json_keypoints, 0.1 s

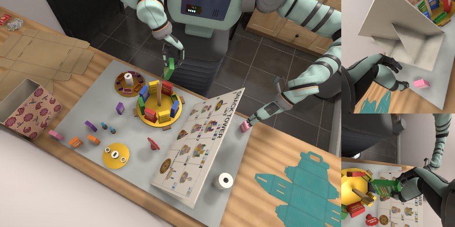R 379 -77 286, 44 -6 -90, -30 93 -21, 13, tips 12 27 104, 20 52 105, 5 52 106. L 461 289 150, -1 0 -100, -71 71 0, 36, tips 13 -15 105, 21 -63 106, 5 -64 106. Base. Camera 831 -9 825, -43 -5 -90, -20 98 4
{"right": {"points": [326.4, -70.2, 393.7, 384.3, -92.2, 289.6, 374.5, -61.6, 282.9], "thumb": [11.9, 26.5, 104.2], "index": [19.8, 52.2, 104.9], "middle": [5.4, 51.9, 105.6]}, "left": {"points": [461.9, 289.3, 270.5, 441.3, 308.9, 150.6, 481.1, 269.3, 150.4], "thumb": [12.9, -14.8, 104.8], "index": [20.6, -63.5, 105.7], "middle": [4.8, -63.6, 105.5]}, "base": [0.0, 0.0, 0.000]}

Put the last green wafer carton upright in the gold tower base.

{"right": {"points": [321.2, -43.0, 363.6, 378.7, -51.5, 258.1, 369.7, -33.9, 253.8], "thumb": [12.1, 38.2, 100.4], "index": [19.0, 47.0, 103.3], "middle": [4.7, 44.8, 102.4]}, "left": {"points": [461.8, 289.6, 270.4, 441.2, 309.1, 150.5, 481.0, 269.4, 150.3], "thumb": [13.1, -15.2, 104.8], "index": [20.5, -63.0, 105.7], "middle": [4.8, -63.7, 105.5]}, "base": [0.0, 0.1, 0.000]}
